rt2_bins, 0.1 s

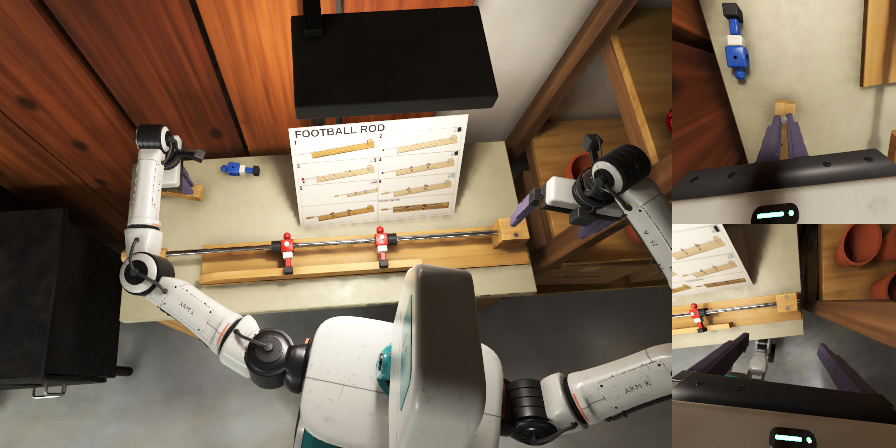R 414 -259 303, 0 0 -100, 0 -100 0, 128. L 454 602 45, 0 0 -100, -97 -26 0, 11. Base. Camera 9 108 1216, 33 6 -94, 19 -98 0

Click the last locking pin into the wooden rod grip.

0 128 128 128 128 128 128 0 128 128 135 128 128 128 255 128 128 128
